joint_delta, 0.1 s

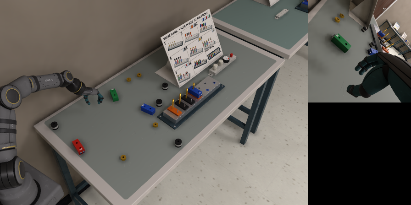R joints -45 50 -38 81 -8 39 71, 599 101 79, 0 0 -100, 74 -67 0, 35, tips 13 15 104, 20 63 105, 5 63 105. Torso joints 585. Base. Camera -143 -736 1173, 59 38 -71, 54 -84 0

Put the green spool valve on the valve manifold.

R500499500501500499500501t500500500i500500500m500500500 B528540463
